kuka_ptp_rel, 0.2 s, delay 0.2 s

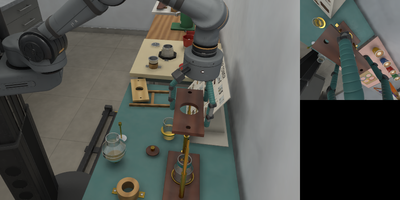R joints 56 -32 46 68 -23 80 -116, 564 -310 1074, -1 1 -100, 93 -35 -2, 121. Torso joints 876. Base. Camera 309 -861 1564, 16 78 -60, 98 -21 0

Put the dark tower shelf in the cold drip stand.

PTP_REL {A1 -0.07, A2 0.21, A3 0.31, A4 -0.33, A5 -0.01, A6 0.06, A7 -0.17}
GRIP(111.9)
